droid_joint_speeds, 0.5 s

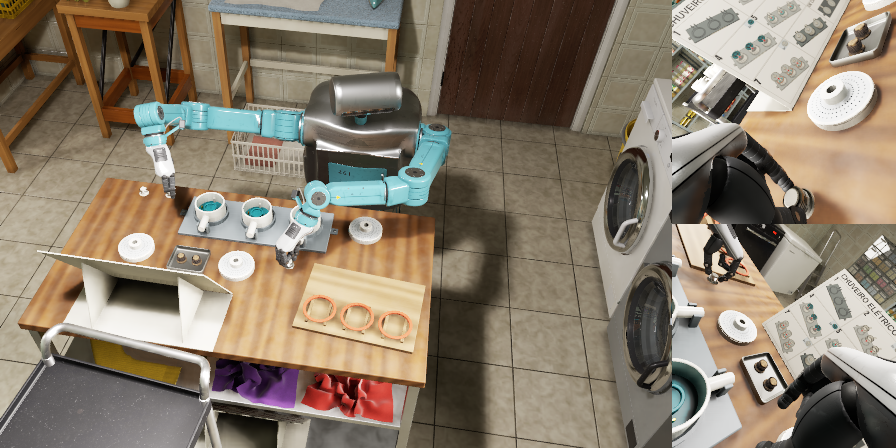R joints 145 87 -88 85 105 -92 -23, 501 -519 151, 0 0 -100, 90 43 0, 24, tips 15 20 124, 15 74 125, 6 43 74. L joints 123 -6 -90 68 75 -66 46, 627 -144 45, 0 0 -100, -85 53 0, 8, tips 13 -30 124, 16 -63 125, 7 -44 69. Torso joints 85. Base. Camera 1784 138 1418, -69 -9 -72, -15 99 2

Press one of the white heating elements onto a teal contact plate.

[0.00, 0.00, 0.00, 0.00, 0.00, 0.00, 0.00, 0.75, 0.000, 0.000, 0.000, 0.000, 0.000, 0.000, 0.000, 0.000, 0.000, 0.10, 0.23, 0.26, 0.42, 0.30, -0.06, -0.49, 1.00, 0.002, 0.000, 0.000, 0.000, 0.000, 0.000, 0.000, 0.000, -0.006, 0.000, 0.000, 0.000, 0.000]
